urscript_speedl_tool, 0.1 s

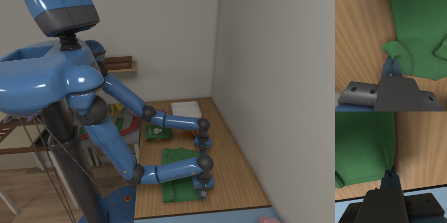R 130 875 608, -2 100 0, 100 2 4, 5. L 176 860 872, 4 100 -1, -93 4 38, 5. Camera 895, -2 53 85, 100 5 0

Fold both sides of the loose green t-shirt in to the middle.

speedl(in_tool([-0.001, -0.017, -0.032, -0.11, 0.04, 0.00]), a=5) # right
rq_move(238) # right
speedl(in_tool([0.016, 0.045, -0.074, 0.11, -0.04, -0.36]), a=5) # left
rq_move(237) # left
